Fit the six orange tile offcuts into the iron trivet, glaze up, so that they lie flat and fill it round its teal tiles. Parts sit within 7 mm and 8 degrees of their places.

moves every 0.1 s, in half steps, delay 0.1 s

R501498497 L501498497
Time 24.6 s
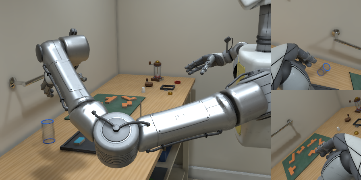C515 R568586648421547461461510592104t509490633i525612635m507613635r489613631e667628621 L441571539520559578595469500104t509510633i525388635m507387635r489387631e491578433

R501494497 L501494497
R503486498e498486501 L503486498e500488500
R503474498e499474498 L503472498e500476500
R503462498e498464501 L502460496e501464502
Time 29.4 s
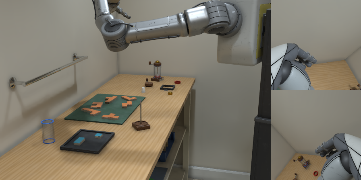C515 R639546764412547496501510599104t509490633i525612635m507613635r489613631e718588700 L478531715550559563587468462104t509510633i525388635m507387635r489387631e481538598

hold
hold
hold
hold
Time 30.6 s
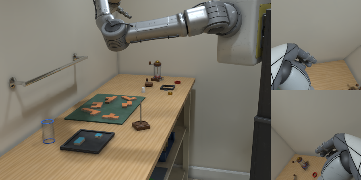C515 R639546765412547497501510599104t509490633i525612635m507613635r489613631e718588700 L478531716550559563587469461104t509510633i525388635m507387635r489387631e481538599

E614524
E632527
E638529
E630527
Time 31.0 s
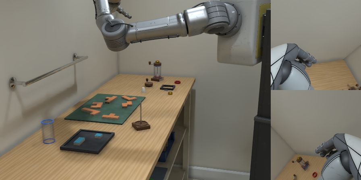C515 R639546764412547497501510599104t509490633i525612635m507613635r489613631e718588700 L478531716550559563587469461104t509510633i525388635m507387635r489387631e481538599

E608523
E576516
hold
hold
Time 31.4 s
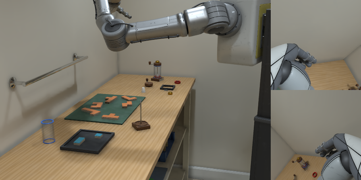C515 R639546764412547497501510599104t509490633i525612635m507613635r489613631e718588700 L478531716550559563587469461104t509510633i525388635m507387635r489387631e481538599

hold
hold
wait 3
L502500498
L508508505498500498500
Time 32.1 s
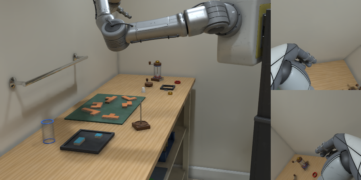C515 R639546764412547497501510599104t509490633i525612635m507613635r489613631e718588700 L478531716550559563587469461104t509510633i525388635m507387635r489387631e481538599

L521522516493500493500e502498522
L536540529485500491500e503492532
L551560538479500486500e504486545
L563578543473500486500e506480551
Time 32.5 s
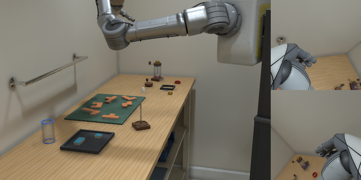C515 R639545764412547497502510599104t509490633i525612635m507613635r489613631e718588700 L484538721553561559585461464104t509510633i525388635m507387635r489387631e481537603

L571592544467498485500e511478565
L573602540461494487500e514472569
L574614530457490490500e520470578
L567620518452486498500e525466582
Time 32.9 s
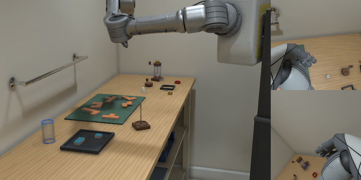C515 R639546765412547497502510599104t509490633i525612635m507613635r489613631e718588700 L501564731559570541580442483104t509510633i525388635m507387635r489387631e485531620

L554618503451482506500e529464581
L535612489453478512500e534460579
L516604475454474518500e538456577
L495588465458472527500e542458576
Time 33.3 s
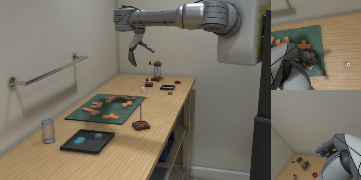C515 R639546765412547497502510599104t509490633i525612635m507613635r489613631e718588700 L509590729548585522584448518104t509510633i525388635m507387635r489387631e492522637

Re498498498 L475570462461472533500e544460570
L461552461467474535500e547462566
L453532462475474538500e542470554
L449514466481478537500e538474547
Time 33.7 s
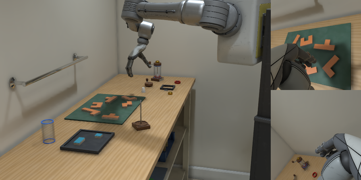C515 R639546765412547497502510599104t509490633i525612635m507613635r489613631e719588700 L500603720521597506586478546104t509510633i525388635m507387635r489387631e500514650

L450502470485482533500e535474539
L458496476490486527500e529484533
L469492483494490520500e520490522
L483494491497494512500e515498517
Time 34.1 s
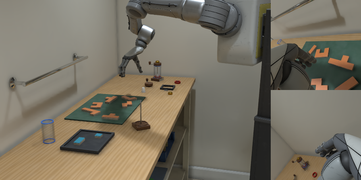C515 R639546765412547497502510599104t509490633i525612635m507613635r489613631e719588700 L490603715501600500583499556104t509510633i525388635m507387635r489387631e506509656

L492496495498498506500
hold
hold
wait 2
L502498494
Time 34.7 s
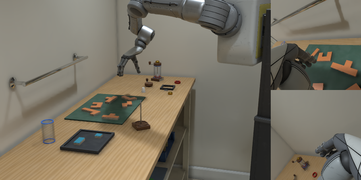C515 R639546765412547497501510599104t509490633i525612635m507613635r489613631e719588700 L489603715498600498582502557104t509510633i525388635m507387635r489387631e507509656

hold
hold
L500496496
hold
hold
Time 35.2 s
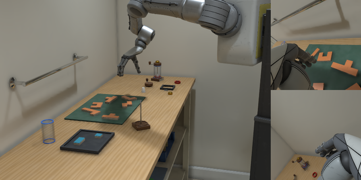C515 R639546765412547497501510599104t509490633i525612635m507613635r489613631e719588700 L489603715498600498582502557104t509510633i525388635m507387635r489387631e506509656

Lm500501500
Li498500500m499513501r500507501
Li495500500m498546486r499535497
Li493500500m499556464r499564471
Li494500500m501544452r500557450
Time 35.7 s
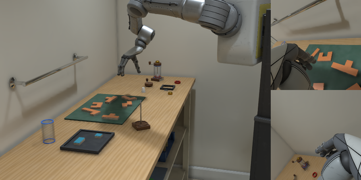C515 R639546765412547497501510599104t509490633i525612635m507613635r489613631e719588700 L489603715498600498582502557089t509510633i521388635m505423628r488414630e506509656

Lm501519466r500528449
Lm501505485r501505474
Lm501502493r502501491
Lm501500495r501499495
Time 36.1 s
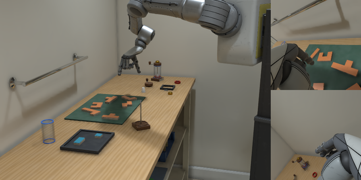C515 R639546765412547497501510599104t509490633i525612635m507613635r489613631e719588700 L489603715498600498582502557074t509510633i517388634m506453586r489457576e506509656

Lm500500496r500499496
hold
hold
hold
L500508496t501496500i500507501
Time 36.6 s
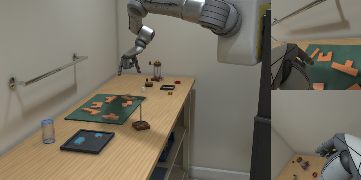C515 R639546765412547497501510599104t509490633i525612635m507613635r489613631e719588700 L489603715498600498582502557074t509510633i517388634m506453580r489456572e506509656

L500516496t501493501i500510501
L500526498t502491501i500511501
L500534498t502490500i500510500
L502538498t502489500i500510500
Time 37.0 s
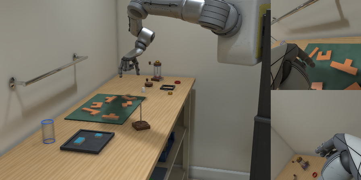C515 R639546765412547497501510599104t509490633i525612635m507613635r489613631e719588700 L489606715499600498582502557061t510503634i517398635m506453580r489456572e507511657

L502536498t502490500i500510500
L500536496t502491500i500510500
L500536496t502490500i500511500
L500536498t502490500i500511500
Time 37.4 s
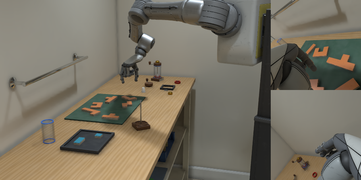C515 R639546765412547497501510599104t509490633i525612635m507613635r489613631e719588700 L489616715499600498582502557039t512488634i517413635m506453580r489456572e508520659

L500536498t502490500i500505500
L500538496t500497500
L502536496t500495499i501510498m500500499r500500499
L500536496502498500500t500503500i500501500m500500501r500501500
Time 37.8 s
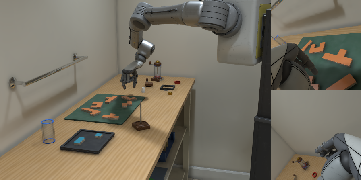C515 R639546765412547497501510599104t509490633i525612635m507613635r489613631e719588700 L489624715499600498582502557026t514479634i517420635m506453580r489456572e509525659

L500534498t500499500i499500500m500500501
L500530498t500497500i499501500
L500520498t501483497i501516496m500500497r500499498
Lt500500501i500499500m500499500r500499500
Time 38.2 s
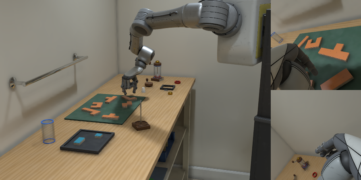C515 R639546765412547497501510599104t509490633i525612635m507613635r489613631e719588700 L489632715499600499582502558021t514476634i517425635m507453580r489457571e511532660

Lt499503501m500500501
Li499491502r500500501
hold
L500500498
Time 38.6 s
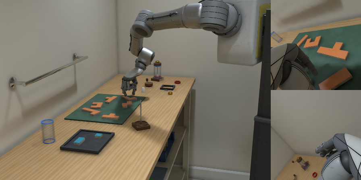C515 R639546765412547497501510599104t509490633i525612635m507613635r489613631e719588700 L489633715499600499582502558022t514476634i517423635m507453581r489456571e511532660

L496500504
L491504511
L489510517
L486518521
